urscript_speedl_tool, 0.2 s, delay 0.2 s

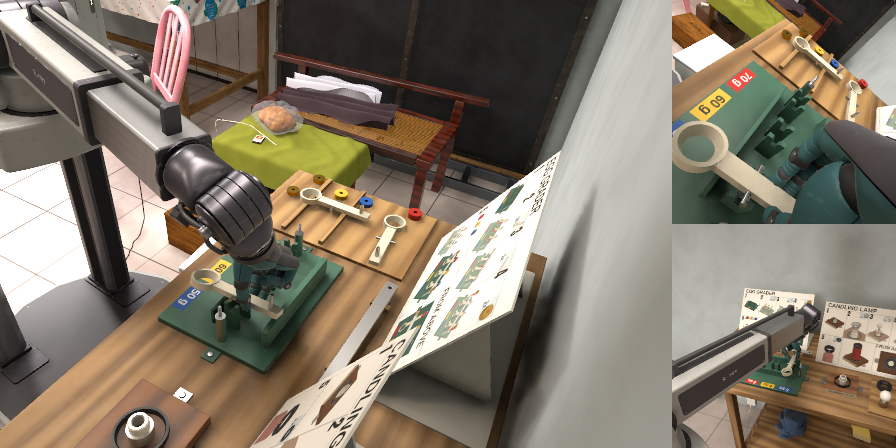R -75 578 549, -13 98 -17, 45 21 87, 15, tips 15 32 122, 24 62 123, 6 62 123, -8 28 65, -17 30 57. Base. Camera 658, 6 61 79, 100 -9 0

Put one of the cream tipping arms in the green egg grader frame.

speedl(in_tool([-0.002, 0.008, 0.006, -0.04, 0.00, 0.00]), a=5)
rq_move(253)
set_thumb([0.000, 0.000, 0.000])
set_index([0.000, 0.000, 0.000])
set_middle([0.000, 0.000, 0.000])
set_ring([0.000, 0.000, 0.000])
set_little([0.000, 0.000, 0.000])
set_base([0.000, 0.000, 0.00])
